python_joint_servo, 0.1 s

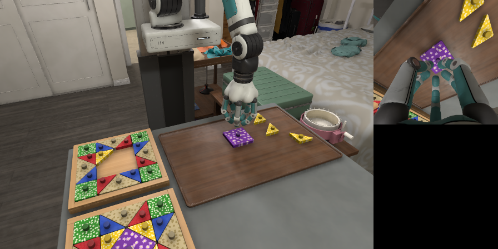R joints -18 39 111 -1 30 14, 526 145 85, 0 -1 -100, 100 7 0, 26, tips 0 -21 147, 20 -7 147, 12 17 147, -12 17 147, -20 -6 146. Torso joints 712. Base. Camera 1124 -172 537, -80 18 -58, 25 97 -4
arm.servo_j([-0.306, 0.678, 1.942, -0.020, 0.523, 0.249])
arm.gripper.move(0.026)
arm.move_thumb(0.000, -0.021, 0.147)
arm.move_index(0.020, -0.007, 0.147)
arm.move_middle(0.012, 0.017, 0.147)
arm.move_ring(-0.012, 0.017, 0.147)
arm.move_little(-0.020, -0.006, 0.146)
torso.move(0.712)
base.move(0.000, 0.000, 0.000)

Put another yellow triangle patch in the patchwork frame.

arm.servo_j([-0.414, 0.718, 1.860, 0.000, 0.566, 0.286])
arm.move_index(0.019, -0.006, 0.147)
arm.move_ring(-0.012, 0.016, 0.147)
arm.move_little(-0.019, -0.006, 0.146)
